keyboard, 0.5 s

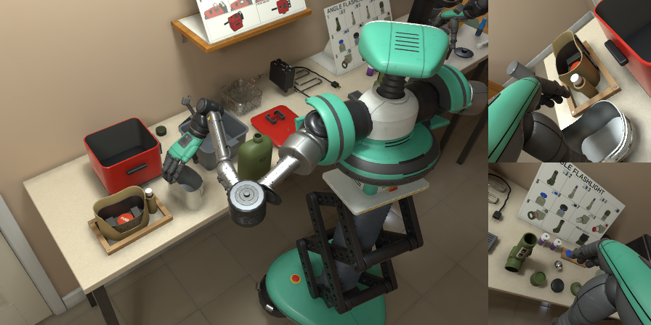R 758 802 1442, 0 100 0, -41 0 91, 96, tips 15 -12 123, 21 106 124, 4 106 125, -13 107 122, -28 104 102. L -163 983 922, 0 100 0, 77 1 64, 94, tips 15 8 124, 21 -102 125, 4 -101 125, -12 -102 122, -28 -101 104. Base. Camera 1985, 2 72 70, 100 -3 0

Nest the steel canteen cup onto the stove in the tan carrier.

L> d6 f6 w5 q2 x1
